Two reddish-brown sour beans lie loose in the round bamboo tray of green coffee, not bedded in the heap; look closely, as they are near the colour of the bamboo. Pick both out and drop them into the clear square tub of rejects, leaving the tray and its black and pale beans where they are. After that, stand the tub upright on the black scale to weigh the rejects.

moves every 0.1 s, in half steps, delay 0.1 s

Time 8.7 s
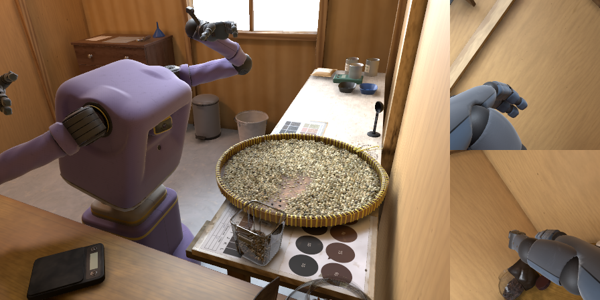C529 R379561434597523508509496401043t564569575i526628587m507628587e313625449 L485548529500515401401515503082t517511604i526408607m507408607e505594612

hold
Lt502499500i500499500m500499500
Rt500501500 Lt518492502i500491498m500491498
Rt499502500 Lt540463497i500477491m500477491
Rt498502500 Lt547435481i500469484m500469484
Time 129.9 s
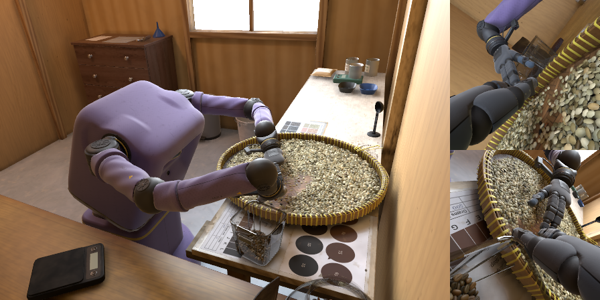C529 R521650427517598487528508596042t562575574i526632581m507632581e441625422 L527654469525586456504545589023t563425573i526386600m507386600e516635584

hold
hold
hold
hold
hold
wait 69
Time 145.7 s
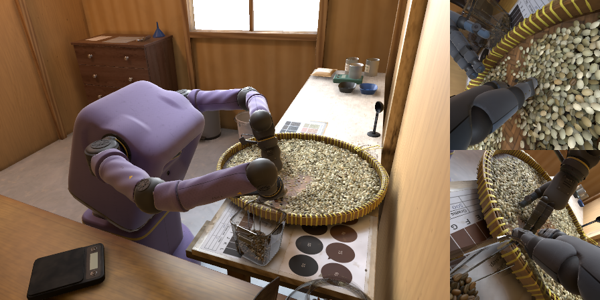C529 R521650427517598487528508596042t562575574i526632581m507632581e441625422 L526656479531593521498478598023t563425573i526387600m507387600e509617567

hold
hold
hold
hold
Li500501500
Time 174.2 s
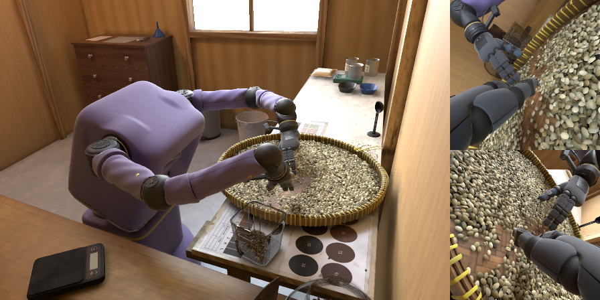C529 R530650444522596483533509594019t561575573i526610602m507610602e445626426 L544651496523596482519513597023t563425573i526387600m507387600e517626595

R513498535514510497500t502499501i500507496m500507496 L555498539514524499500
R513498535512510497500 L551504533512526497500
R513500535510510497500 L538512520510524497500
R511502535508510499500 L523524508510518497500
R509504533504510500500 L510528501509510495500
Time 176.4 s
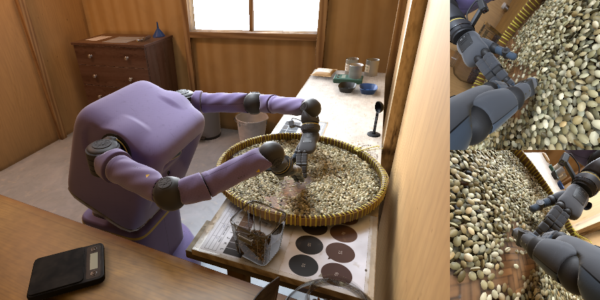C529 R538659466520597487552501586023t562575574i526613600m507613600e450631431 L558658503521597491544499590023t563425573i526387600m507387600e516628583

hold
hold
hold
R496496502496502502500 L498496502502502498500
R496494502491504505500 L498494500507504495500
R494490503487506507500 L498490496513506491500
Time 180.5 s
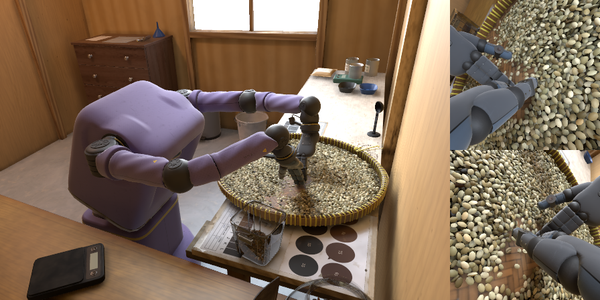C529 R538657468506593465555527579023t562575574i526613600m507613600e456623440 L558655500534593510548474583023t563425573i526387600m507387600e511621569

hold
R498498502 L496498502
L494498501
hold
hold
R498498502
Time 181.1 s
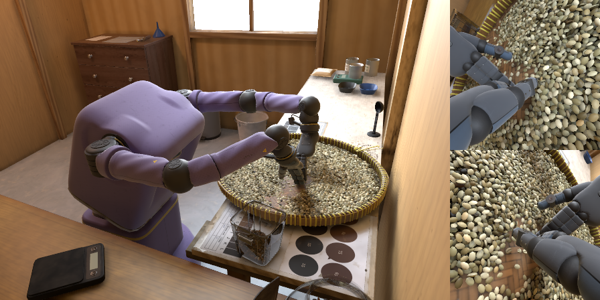C529 R538657468506593465555527579023t562575574i526613600m507613600e456623440 L558655500534593510548473584023t563425573i526387600m507387600e511621569

hold
R498498502
hold
L496498502
R498498502
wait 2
R498498502 Li500500499
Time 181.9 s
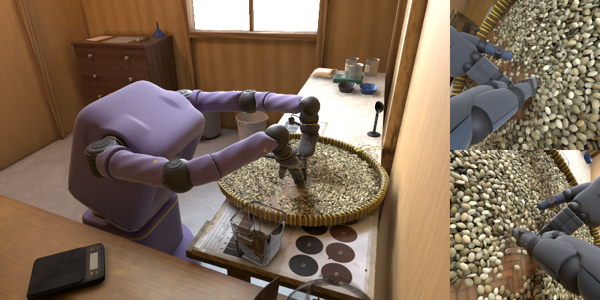C529 R538657468506593465555527579023t562575574i526613600m507613600e456623440 L558655500534593510548473584023t563425573i526387600m507387600e511621569

L494498501
hold
hold
hold
Li500499499
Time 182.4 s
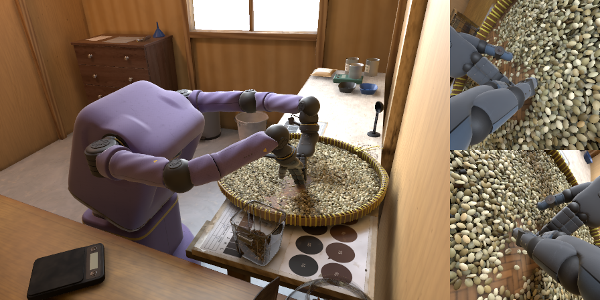C529 R538657468506593465555527579023t562575574i526613600m507613600e456623440 L558655500535593510548473584022t563425573i526387600m507387600e511621569

hold
R498498502
L496498502
hold
hold
Li500498499
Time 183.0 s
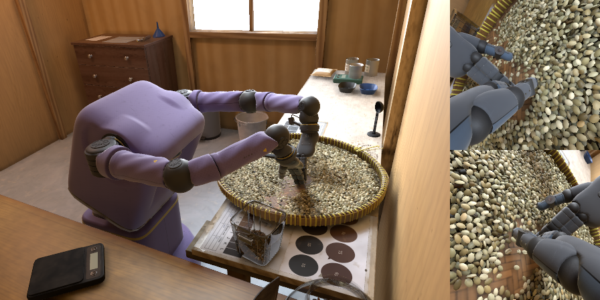C529 R538657468505593465555527579022t562575574i526613600m507613600e457623440 L558655500535593510548473583022t563425573i526387600m507387600e511621569

hold
hold
R498498502502500498500 L496498502498500502500
R498500500 L496500504496500502500
R496502500506500497500i500501499 L498502504494500503500
R496502500509500495500 L497502506491500505500
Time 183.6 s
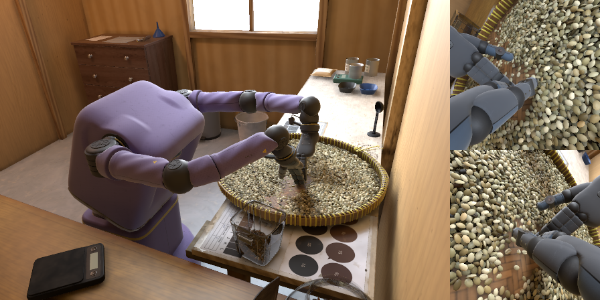C529 R538657468506594466555525579022t562575574i526613600m507613600e456624440 L558656500534594508548475584022t563425573i526387600m507387600e511621570

R496502498509500493500i500502499 L497502506491500505500
R496502498509500493500 L497502506491500507500
R494504497511500493500 L498504504489500507500e502506504
R496504500511502493500 L497504506489498507500i500498498
R496502500511502493500 L497502506489500505500
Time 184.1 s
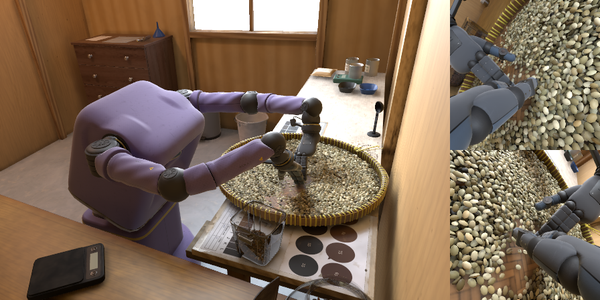C529 R538659467512596474557514581022t562575574i526613600m507613600e453628435 L558657500528596500550485585022t563425573i526387600m507387600e513623573

R496502500511500495500 L498504504489500505500i500498499
R496504500509500495500 L498504504491500505500
R496502500506500497500 L496502504494500503500i500498499
Ri500502498 L496500502498500502500
Ri500500499 Li500501500
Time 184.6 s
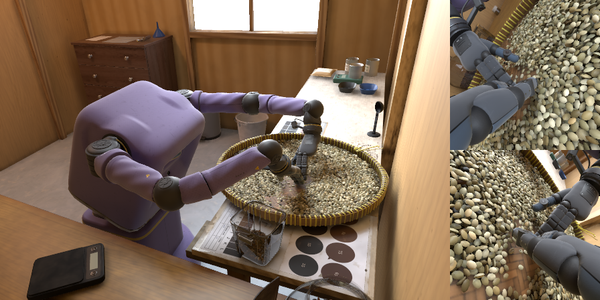C529 R537660467517597483557505582023t562575574i526613600m507613600e450631431 L558659500523597492550495586023t563425573i526386599m507386600e514626577

Ri500499500
L496496504
hold
hold
hold
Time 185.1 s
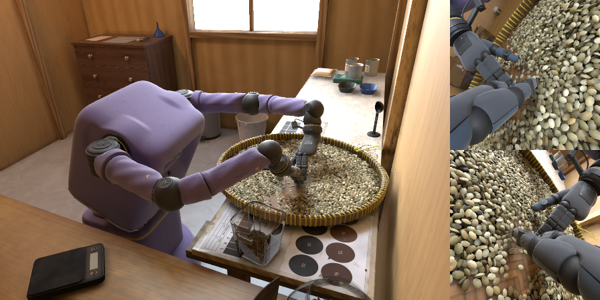C529 R537660467516597483557505582023t562575574i526613600m507613600e450631431 L558659500523597492550495586023t563425573i526387600m507387600e514626576

hold
hold
R498498502502500498500 L496500504498500502500
R498500502504500496500 L496500504496500502500
R498502500507500495500 L498502504494500503500
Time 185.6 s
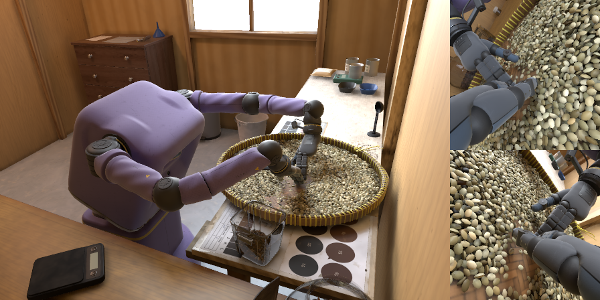C529 R538660467517597484557504582023t562575574i526613600m507613600e450632431 L558659501522597492550496586023t563425573i526387600m507387600e514626577

R496502498507500495500 L498502504491500505500
R496504500509500495500e493510493 L498504504489500507500
R496504502511500493500 L496504504489500507500
R496504500511500493500 L496504504489500507500
R498504500511500493500 L496504502489500505500
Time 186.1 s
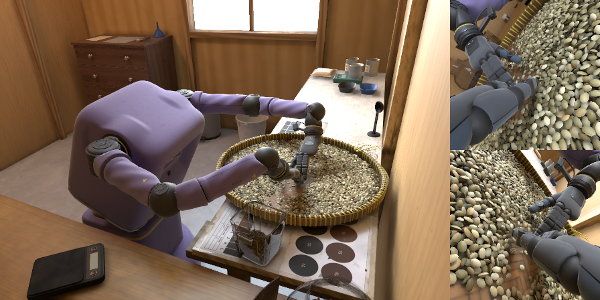C529 R537662467522597491557494582023t562575574i526613600m507613600e447634428 L558660501517597484550506586023t563425573i526387600m507387600e515629579

R498502500509500495500 L498504502491500505500
R498502500509500495500 L496502504491500505500
R498502502506500497500 L494500501494500503500
R498500502504500496500 L496500502496498502500
L496498502
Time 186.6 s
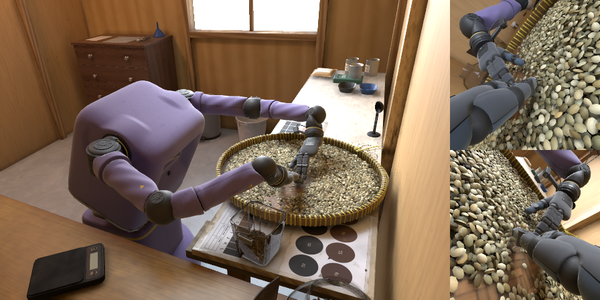C529 R538663467527596499557485581023t562575574i526613600m507613600e445639426 L558662501512596476550515585023t563425573i526387600m507387600e515632581

hold
hold
hold
R498496502498500502500 L496496504502500498500
R496492500494500503500 L498494504504500496500
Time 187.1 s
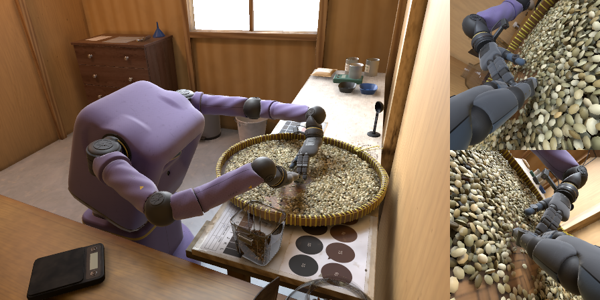C529 R538663467528596500557483581023t562575574i526613600m507613600e445639426 L558662501512596475549516586023t563425573i526387600m507387600e516633581

R496488500491500505500 L498490504509500495500
R496486500489500507500 L498488504511500495500
R496488500487500507500 L499486506511500493500
R498488500489500507500 L499488506511500491500
R498488500491500505500 L496490504509502493500
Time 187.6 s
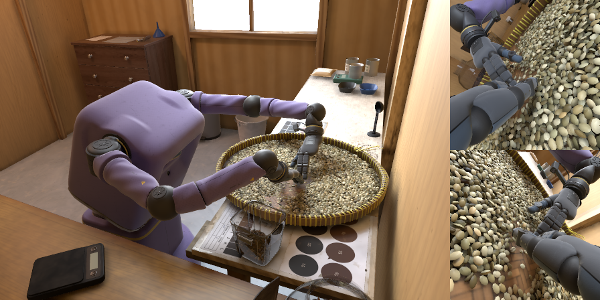C529 R537661467523597492557493582023t562575574i526613600m507613600e447635428 L559660501517597483550507587023t563425573i526387600m507387600e515630580

R498492500494500503500 L496492502506502497500
L496494502504500498500
hold
hold
R498494504494500503500 L496494502504500496500
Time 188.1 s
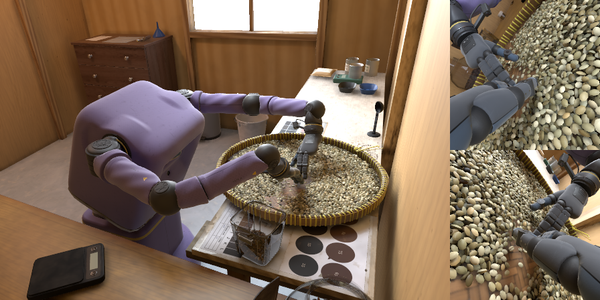C529 R537660466520597487558499582023t562575574i526613600m507613600e448633429 L559659502520597488550500586023t563425573i526387600m507387600e515627578

R498488504487500509500 L496488502511500491500
R499482506481500512500 L492482499519498488500
R499480508477500514500 L490480497524498484500
R501480508475500514500 L491480493524500484500
R501482508477500514500 L492484495521500486500
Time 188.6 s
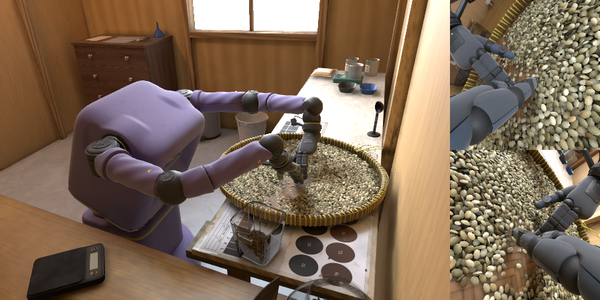C529 R537658467511596474557515581023t562575574i526613600m507613600e453627434 L559656501529596501549485586023t563425573i526387600m507387600e513623574

R501488506483500510500 L492488497517500490500
R501490506487500507500 L492490499513500493500
R499494506489500507500 L494492497511500493500
R499494506491500505500 L494496499509500493500
R500496504494500503500 L492496499
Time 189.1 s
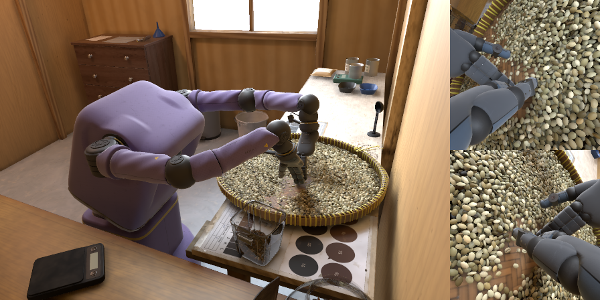C529 R538655468502591459554533577023t562575574i526613600m507613600e458621443 L558654500538591516546467582023t563425573i526387600m507387600e510618567

L494496499502500498500
L496498502
R496500502502500498500 L496500504
R494500501504500496500 L495502506496500502500
R494500501504500496500 L493502505494500503500
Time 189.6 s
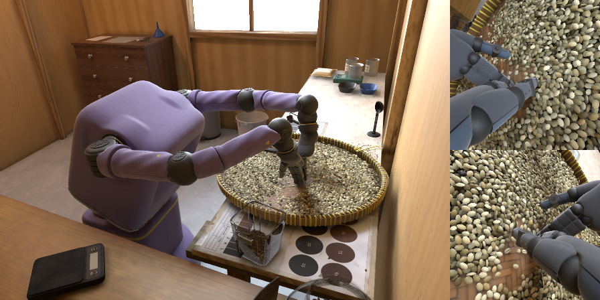C529 R538655468501590457554536576023t562575574i526613600m507613600e459621445 L558654500539590518546464581023t563425573i526387600m507387600e509618566

R496502502504500498500 L493500505496500504500
R496500500504500498500 L495500506498500502500
L496500504498500502500
R496498502
L496498504
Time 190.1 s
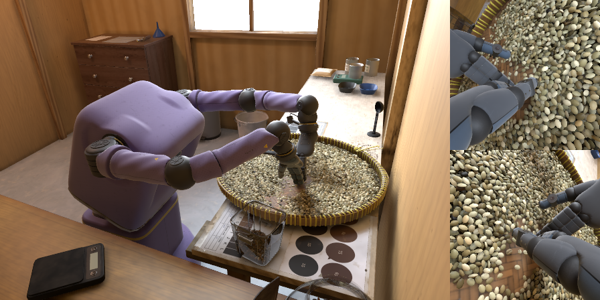C529 R537656468503592461555532577023t562575574i526613600m507613600e457622442 L558654500537592514547468582023t563425573i526387600m507387600e511619569

hold
hold
hold
hold
L496498504
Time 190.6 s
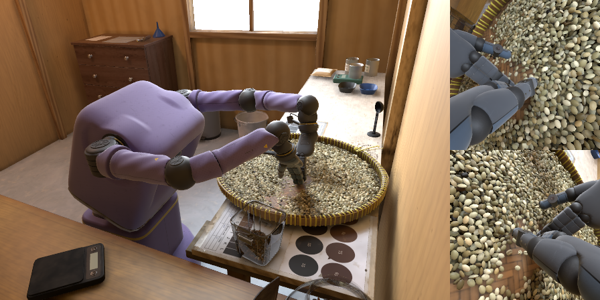C529 R537656468503592461555532577023t562575574i526613600m507613600e457622442 L557654501537592514547468582023t563425573i526387600m507387600e511619569

hold
hold
hold
hold
hold
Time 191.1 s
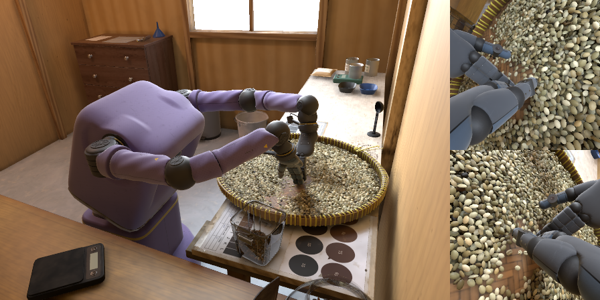C529 R537656468503592461555532577023t562575574i526613600m507613600e457622442 L557654501537592514547468582023t563425573i526387600m507387600e511619569

hold
hold
hold
Ri500500501
hold
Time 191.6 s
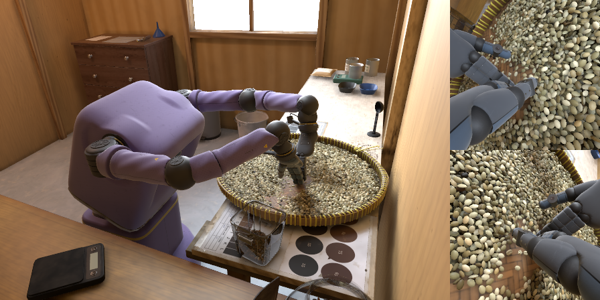C529 R537656468503592461555532577023t562575574i526613600m507613600e457622442 L557654501537592514547468582023t563425573i526387600m507387600e511619569

hold
hold
Ri500499500
hold
hold
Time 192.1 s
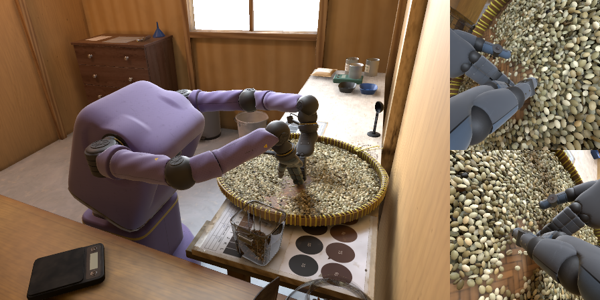C529 R537656468503592461555532577023t562575574i526613600m507613600e457622442 L557654501537592514547468582023t563425573i526387600m507387600e511619569

hold
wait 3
R498498500
R498500500500500498500 L496500502498500500500
R500500500502500498500 L494502499498500502500
R500500500504500498500i500500499 L494502499496500502500
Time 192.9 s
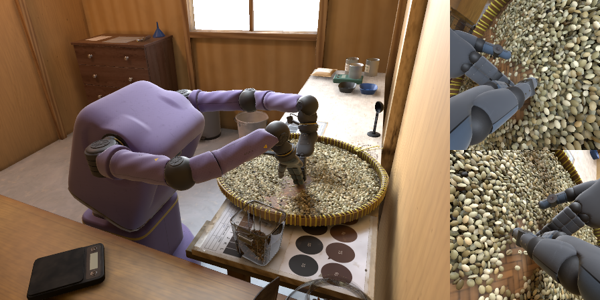C529 R537656468503592461555531578023t562575574i526613600m507613600e457622442 L557655501537592514547469583023t563425573i526387600m507387600e511619569

R498502502504500498500e500502500 L496502500496500502500
R498500502502500496500 L496502502496500502500i500499500
R498500502502500496500 L496500502498500502500
R498500502504502498500 L496500504498500502500
L496500502498500502500
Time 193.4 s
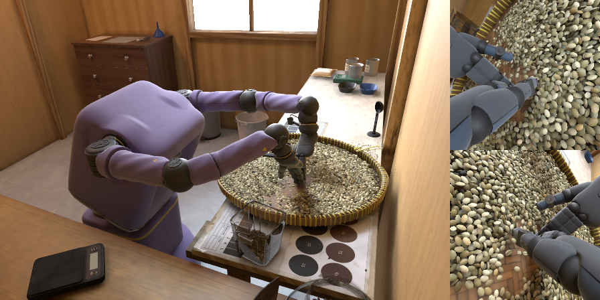C529 R538657469506593464556527579022t562575574i526613600m507613600e456623440 L557655500534593510548473584023t563425573i526387600m507387600e512621570

R498498502502500498500 L498500502498500502500
R496500502502500496500 L496500502498500502500
R496500500504500496500 L496500504496500502500
R496500500506500497500 L497502506492500503500
R496502500509500495500 L497502506491500505500e501506506
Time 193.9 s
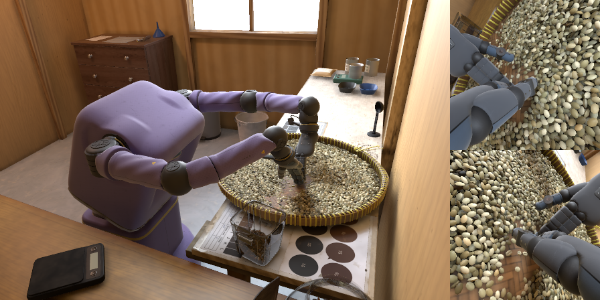C529 R538657468507594468557523579022t562575574i526613600m507613600e455624438 L557656500532594507548478585022t563425573i526387600m507387600e512622571

R496502500511500493500 L498502504491500505500
R494500497511500493500i500501499 L498500504489500505500
R494502497511500493500 L497502506489500507500
R496502500511500493500 L499504506489500507500
R496504500511500493500i500501500 L497504506487500507500
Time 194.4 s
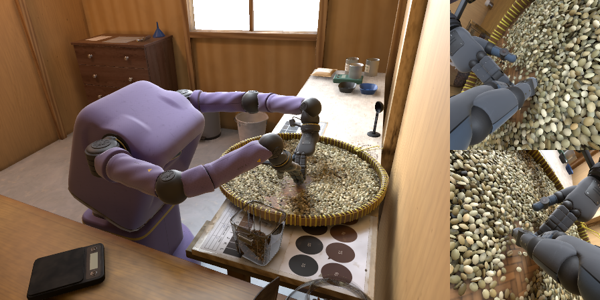C529 R537658468513596477558511581023t562575574i526613600m507613600e452628434 L557657501526596498550489586023t563425573i526387600m507387600e514624576

R496504498511500493500 L497504506487500507500i500500499
R496504498511500493500 L498504504489500507500
R496504500513500493500 L498504504489498507500
R496504500513500493500i500499500 L498504504489498507500
R496504500511500491500 L498506504489500507500
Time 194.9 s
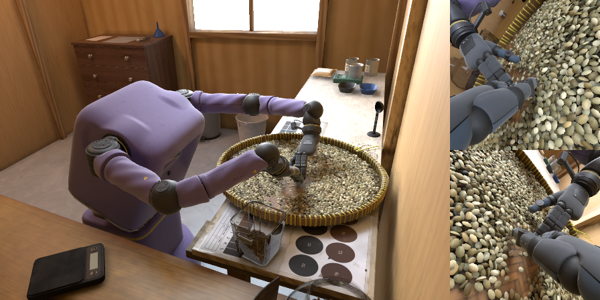C529 R537660468520597488558498581023t562575574i526614600m507614600e449633429 L558659501519597487549502587023t563425573i526387600m507387600e515628579

R496504500511500491500 L498504504487500507500
R498504500511500493500 L498504504487500507500
R498504502511500493500 L496504504489500507500
R498504502513500493500 L496504502489500507500
R496504500511500493500 L496504502489500507500
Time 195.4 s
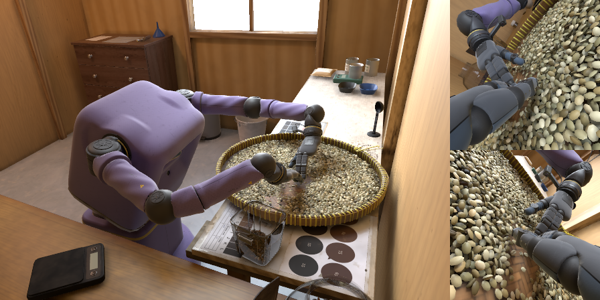C529 R537662468527596499557485580022t562575574i526613600m507613600e445638426 L557661501513596476549515586023t563425573i526387600m507387600e516632582

R496504500511500493500 L498504504489500507500
R498502502511500493500 L498504504489500505500
R498504502507500495500 L496504502491500505500
R498502502504500496500 L496500500494500503500
R498498502504500498500
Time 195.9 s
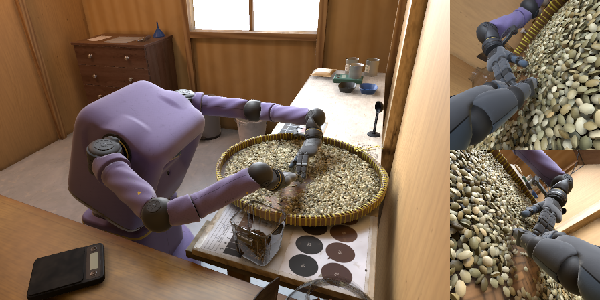C529 R537664468532594507556475579022t562575574i526613600m507613600e442643424 L558663501507594467548526584023t563425573i526387600m507387600e516636584

L496498502
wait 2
R500498502
R500498502500498500500 L496496500500502500500
R500498502
L494496499
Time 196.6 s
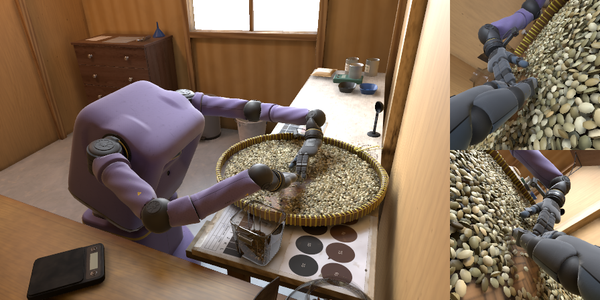C529 R537664468533594509556473579022t562575574i526613600m507613600e442644425 L558663501506594467548526584023t563425573i526387600m507387600e516637583

R500496504
L494498501
hold
hold
Ri500501500
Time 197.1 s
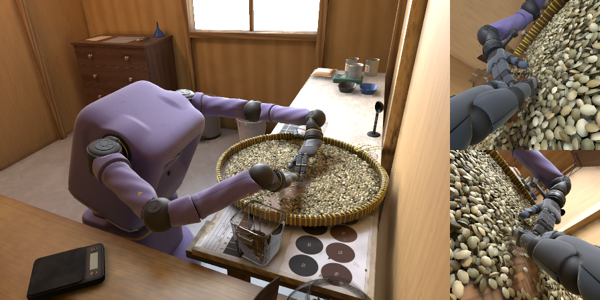C529 R538664469533594509555473579023t562575574i526613600m507613600e443644425 L557663500506594467548526583022t563425573i526387600m507387600e516637583

Li500499500
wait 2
L496496500
hold
Ri500500499
R498498504
Ri500501499 Li500498499
